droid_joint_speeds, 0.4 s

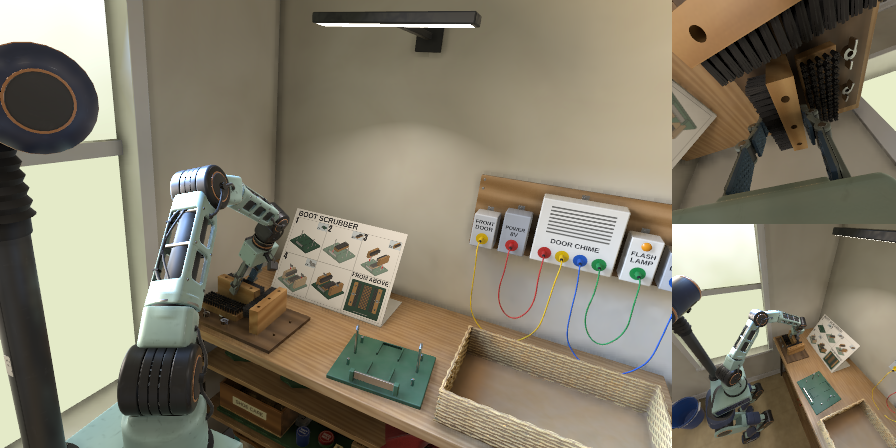R joints -29 44 -25 80 50 58 -93, 614 258 858, 8 43 -90, -98 20 1, 53. Torso joints 243. Base. Camera -382 -436 1481, 88 35 -32, 39 -92 8

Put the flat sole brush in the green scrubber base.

[0.04, 0.04, 0.01, -0.12, -0.03, 0.08, 0.01, 0.69, 0.000, 0.000, 0.000, 0.000]
